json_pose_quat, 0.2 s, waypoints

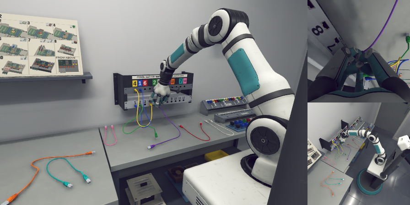R 728 14 1016, 29 7 -95, -25 97 -1, 7, tips 0 -1 140, -15 5 114, 6 12 140, -8 18 142, 20 7 89. Base. Camera -142 447 1308, 87 -40 -27, -41 -91 2
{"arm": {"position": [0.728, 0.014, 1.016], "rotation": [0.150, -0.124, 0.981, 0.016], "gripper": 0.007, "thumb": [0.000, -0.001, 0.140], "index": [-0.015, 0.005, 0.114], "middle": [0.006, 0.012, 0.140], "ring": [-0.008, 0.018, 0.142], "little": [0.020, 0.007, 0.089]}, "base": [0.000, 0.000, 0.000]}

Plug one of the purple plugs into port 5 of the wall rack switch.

{"arm": {"position": [0.728, 0.016, 1.016], "rotation": [0.154, -0.107, 0.982, 0.015], "gripper": 0.000, "thumb": [0.000, 0.015, 0.126], "index": [-0.019, 0.006, 0.107], "middle": [0.001, 0.001, 0.132], "ring": [-0.007, 0.004, 0.136], "little": [0.020, 0.007, 0.093]}}
